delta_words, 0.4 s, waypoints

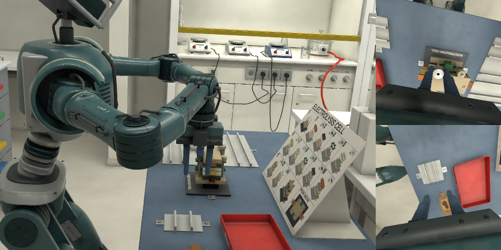R 47 448 1108, 0 100 0, 100 0 3, 42. L 65 495 1378, 0 100 1, 1 -1 100, 25. Base. Camera 619, 2 29 96, 100 -5 0

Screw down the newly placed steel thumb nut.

R right 1 L right 2 near 1 cw 53 close 25 B500500500
